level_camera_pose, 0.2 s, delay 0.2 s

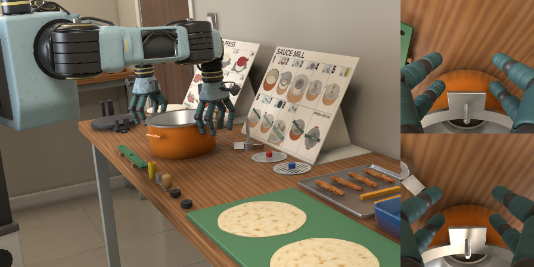R 13 403 1580, 0 100 0, -67 0 -74, 53, tips 19 -35 131, 19 35 131, -19 35 131, -19 -36 131. L -192 403 1767, 1 100 -1, 67 0 74, 53, tips 19 35 131, 19 -34 131, -19 -35 131, -19 35 131. Base. Camera 490, -2 25 97, 100 8 0
R503601645500600500433500426053t500500500i500500500m500500500r500500500 L452601692501600499567500574053t500500500i500500500m500500500r500500500 B500500500

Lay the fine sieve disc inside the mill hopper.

R503598645500600500433500426053 L452598692501600499567500574054r500501500
